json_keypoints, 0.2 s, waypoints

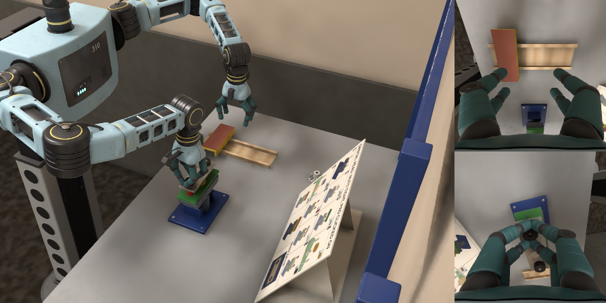R 452 -51 161, 0 0 -100, -97 22 0, 0, tips 19 -4 130, 19 7 130, -19 5 130, -19 -7 131. L 435 288 150, 0 0 -100, 100 -1 0, 70, tips 19 43 131, 19 -43 131, -19 -43 131, -19 43 131. Base. Camera 942 -877 1035, -32 71 -63, 90 43 1
{"right": {"points": [452.0, -50.8, 281.2, 461.5, -53.6, 161.2, 442.0, -49.1, 161.2], "thumb": [18.7, -4.2, 130.2], "index": [18.6, 7.0, 130.3], "middle": [-18.6, 4.7, 130.1], "ring": [-18.6, -6.6, 130.6]}, "left": {"points": [434.6, 288.0, 270.0, 480.1, 287.2, 150.1, 389.8, 288.4, 149.8], "thumb": [18.6, 43.4, 130.6], "index": [18.6, -43.0, 131.1], "middle": [-18.6, -43.0, 131.1], "ring": [-18.6, 42.9, 131.0]}, "base": [0.0, 0.0, 0.000]}

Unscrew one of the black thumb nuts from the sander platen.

{"right": {"points": [450.8, -50.7, 281.8, 460.1, -47.4, 161.8, 441.6, -55.4, 161.8], "thumb": [18.5, 5.4, 125.5], "index": [18.6, -7.7, 122.5], "middle": [-18.6, -9.7, 122.5], "ring": [-18.6, 7.7, 123.2]}, "left": {"points": [434.4, 288.3, 269.9, 480.1, 287.5, 150.1, 389.5, 288.7, 149.8], "thumb": [18.6, 44.1, 130.5], "index": [18.6, -43.7, 131.0], "middle": [-18.6, -43.7, 131.0], "ring": [-18.6, 43.2, 131.0]}, "base": [0.0, -0.1, 0.000]}
